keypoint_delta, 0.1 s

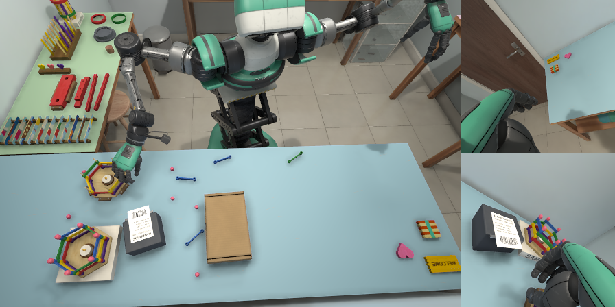R -343 783 333, -17 97 -19, -36 -24 -90, 15, tips 16 32 124, 21 63 125, 4 62 125, -12 63 121, -28 65 110. L 646 512 701, 0 100 -1, -37 1 93, 96, tips 15 12 123, 21 -106 124, 4 -106 125, -13 -107 122, -28 -104 102. Base. Camera 912, 1 88 48, 100 -1 0

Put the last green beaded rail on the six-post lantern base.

R551500476508501504512500493t500499500i500500500m500500500r500500500l500500500 L500500500 B500500500
